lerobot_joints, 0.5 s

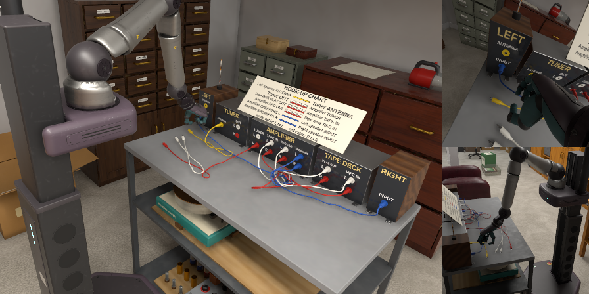R joints -16 65 5 97 31 -24 3, 592 185 56, 7 25 -97, 97 -25 0, 11, tips 17 28 106, 18 65 108, 6 43 74, -10 40 66, -21 39 60. Torso joints 821. Base. Camera -349 -902 697, 64 62 -46, 72 -69 6
{"j1.pos": -15.7, "j2.pos": 65.0, "j3.pos": 5.2, "j4.pos": 96.6, "j5.pos": 31.0, "j6.pos": -24.2, "j7.pos": 2.5, "grip.pos": 11, "thumb_x.pos": 17.4, "thumb_y.pos": 28.5, "thumb_z.pos": 106.4, "index_x.pos": 17.7, "index_y.pos": 65.5, "index_z.pos": 108.0, "middle_x.pos": 6.0, "middle_y.pos": 43.3, "middle_z.pos": 74.1, "ring_x.pos": -9.7, "ring_y.pos": 40.4, "ring_z.pos": 66.3, "little_x.pos": -21.4, "little_y.pos": 38.8, "little_z.pos": 59.9, "t1.pos": 820.5, "forward.pos": 0.0, "left.pos": 0.0, "turn_left.pos": 0.0}

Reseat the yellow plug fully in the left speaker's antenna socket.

{"j1.pos": -21.6, "j2.pos": 70.1, "j3.pos": 2.8, "j4.pos": 89.8, "j5.pos": 37.8, "j6.pos": -23.0, "j7.pos": 1.2, "grip.pos": 11, "thumb_x.pos": 17.4, "thumb_y.pos": 28.7, "thumb_z.pos": 106.1, "index_x.pos": 17.6, "index_y.pos": 65.6, "index_z.pos": 108.0, "middle_x.pos": 6.0, "middle_y.pos": 43.1, "middle_z.pos": 74.5, "ring_x.pos": -10.2, "ring_y.pos": 40.4, "ring_z.pos": 66.8, "little_x.pos": -20.9, "little_y.pos": 38.9, "little_z.pos": 60.4, "t1.pos": 820.5, "forward.pos": 0.2, "left.pos": 0.1, "turn_left.pos": 0.0}
